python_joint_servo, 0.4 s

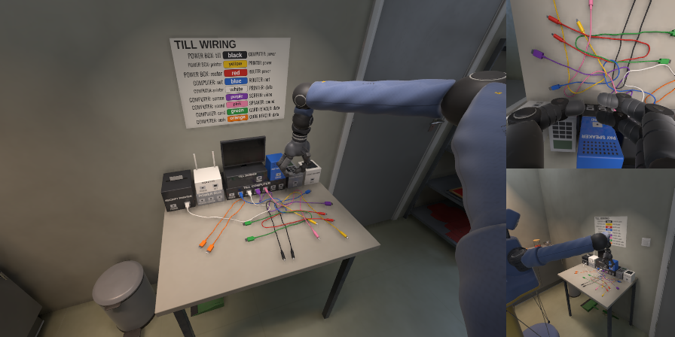R joints 110 50 -114 91 -78 10 39, 836 -437 976, 7 1 -100, 0 100 1, 17, tips 0 -20 159, 15 19 160, -15 20 161. Torso joints 663. Base. Head -17 32. Camera 142 -34 1500, 81 -24 -54, -29 -96 0
arm.servo_j([1.926, 0.878, -1.988, 1.585, -1.368, 0.179, 0.684])
arm.gripper.move(0.017)
arm.move_thumb(0.000, -0.020, 0.159)
arm.move_index(0.015, 0.019, 0.160)
arm.move_middle(-0.015, 0.020, 0.161)
torso.move(0.663)
base.move(0.000, 0.000, 0.000)
head.move(-0.296, 0.561)

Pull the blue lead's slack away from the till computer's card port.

arm.servo_j([1.938, 0.837, -2.114, 1.576, -1.266, 0.184, 0.984])
arm.gripper.move(0.018)
arm.move_thumb(0.000, -0.021, 0.159)
arm.move_index(0.015, 0.020, 0.160)
arm.move_middle(-0.015, 0.020, 0.160)
